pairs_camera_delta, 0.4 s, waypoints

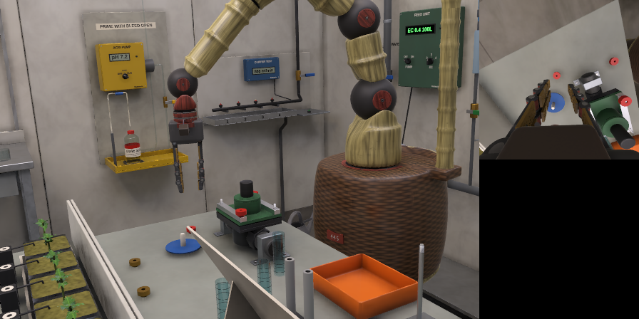R -137 66 1360, 5 97 23, 99 -7 7, 40. Camera 513, -5 -97 -23

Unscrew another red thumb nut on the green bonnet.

position x=+103 y=-31 z=-28 rotation rx=+2.2 ry=+35.9 rz=+8.2
